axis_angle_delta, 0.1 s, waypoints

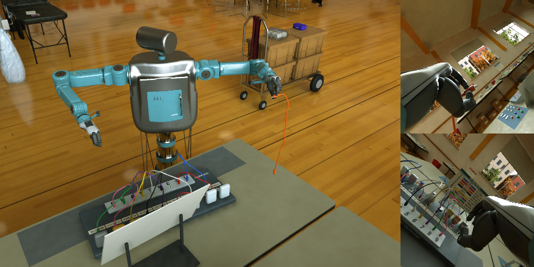R 470 -350 296, 34 16 -93, 84 39 38, 9, tips 18 30 106, 18 64 108, 6 44 74. L 560 484 542, 82 0 -58, -58 0 -82, 1, tips 18 -34 107, 18 -56 108, 7 -45 62. Base. Camera 1916 -101 1244, -84 14 -53, 17 99 0

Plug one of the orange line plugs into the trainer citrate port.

right position: 0.0 0.0 0.0; rotation: 0.18 -0.21 0.96 0.3; gripper: 0.9; thumb: -0.1 0.0 0.0; index: -0.1 0.1 0.0; middle: 0.0 0.0 0.0
left position: 0.0 -0.1 0.0; rotation: -0.18 -0.03 0.98 0.3; gripper: 0.0; thumb: 0.0 -0.7 -0.3; index: 0.1 0.7 -0.4; middle: 0.0 0.0 0.0
base: 0.0 0.0 0.0
